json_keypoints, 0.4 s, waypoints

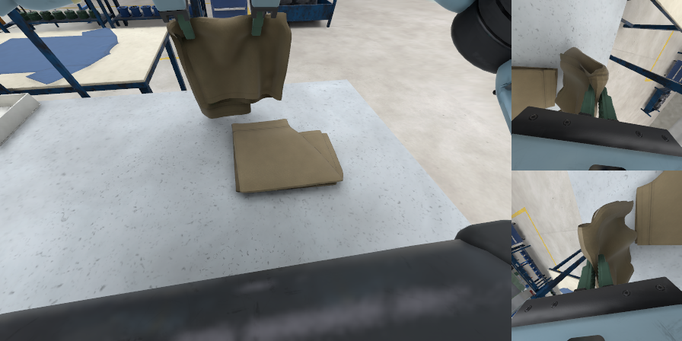R 696 -81 282, 53 3 -85, -85 1 -53, 7. L 700 71 281, 53 -3 -85, 85 1 53, 8. Base. Head -8 55. Camera 207 -10 411, 57 -8 -82, -14 -99 0
{"right": {"points": [632.4, -84.5, 383.3, 707.7, -80.8, 289.0, 684.5, -80.6, 274.5]}, "left": {"points": [636.8, 75.5, 382.8, 712.3, 71.4, 288.5, 688.3, 71.2, 273.5]}, "base": [0.0, 0.0, 0.000], "head": [-0.142, 0.960]}

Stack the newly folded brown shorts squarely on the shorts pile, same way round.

{"right": {"points": [632.5, -84.9, 383.3, 707.2, -81.1, 288.6, 685.9, -80.9, 275.2]}, "left": {"points": [637.0, 75.1, 382.8, 712.5, 71.0, 288.6, 688.8, 70.9, 273.8]}, "base": [-11.2, -56.6, 0.000]}
